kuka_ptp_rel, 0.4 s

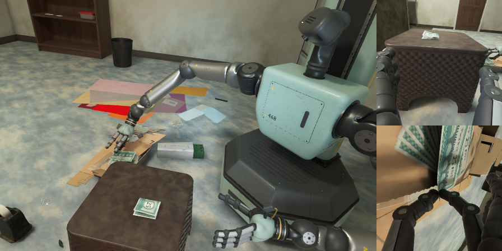R joints 64 79 -110 64 -2 33 59, 534 -626 60, 62 30 -72, 52 54 67, 0, tips 0 -9 146, 23 78 145, 0 6 148, -23 86 142. L joints -9 54 -31 131 3 0 127, 475 83 267, 69 -72 -1, -72 -69 0, 126, tips 0 76 145, 23 -74 147, 0 -74 147, -23 -74 147. Torso joints 8. Camera 857 370 841, -53 -68 -51, -81 57 8

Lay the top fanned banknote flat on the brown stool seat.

R: PTP_REL {A1 1.33, A2 1.61, A3 0.18, A4 1.10, A5 -1.82, A6 0.46, A7 -1.14}
